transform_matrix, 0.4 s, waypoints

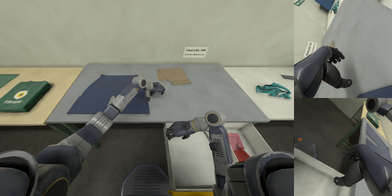R 297 -169 918, 1 2 -100, 1 100 2, 65, tips 15 7 124, 21 87 125, 4 87 125, -12 88 122, -27 89 109. L 630 -75 923, 35 -4 -94, -18 98 -11, 65, tips 15 -7 125, 21 -87 125, 4 -87 125, -13 -88 122, -27 -89 109. Base. Head 0 50. Camera 109 1 1493, 64 0 -77, 0 -100 0
right matrix: -1.000 0.006 0.006 0.297 0.006 1.000 0.022 -0.169 -0.006 0.022 -1.000 0.918; gripper: 0.065; thumb: 0.015 0.007 0.124; index: 0.021 0.087 0.125; middle: 0.004 0.087 0.125; ring: -0.012 0.088 0.122; little: -0.027 0.089 0.109
left matrix: -0.920 -0.178 0.350 0.630 -0.204 0.978 -0.037 -0.075 -0.336 -0.105 -0.936 0.923; gripper: 0.065; thumb: 0.015 -0.007 0.125; index: 0.021 -0.087 0.125; middle: 0.004 -0.087 0.125; ring: -0.013 -0.088 0.122; little: -0.027 -0.089 0.109
base: 0.000 0.000 0.000
head: 0.003 0.870

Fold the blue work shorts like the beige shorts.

right matrix: -1.000 0.006 0.005 0.297 0.006 1.000 0.023 -0.169 -0.005 0.023 -1.000 0.917; ring: -0.012 0.087 0.122; little: -0.027 0.089 0.110
left matrix: -0.920 -0.178 0.349 0.631 -0.203 0.978 -0.036 -0.076 -0.335 -0.104 -0.936 0.922; thumb: 0.015 -0.006 0.125; index: 0.021 -0.086 0.125; ring: -0.013 -0.087 0.122; little: -0.027 -0.089 0.110
base: 0.050 0.034 0.000
head: 0.006 0.870
